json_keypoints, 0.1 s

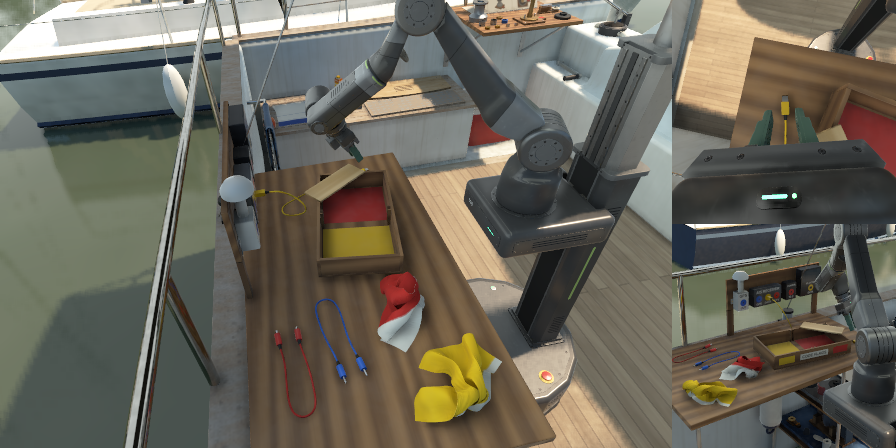R 464 -294 75, -46 -14 -88, -31 95 2, 32. Base. Camera 674 789 765, -9 -74 -66, -98 17 -5
{"arm": {"points": [518.9, -278.1, 180.8, 472.2, -318.9, 74.9, 456.1, -269.7, 75.7]}, "base": [0.0, 0.0, 0.000]}

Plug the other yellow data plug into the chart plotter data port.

{"arm": {"points": [515.9, -280.5, 161.3, 468.6, -321.7, 55.8, 453.0, -272.3, 56.2]}}
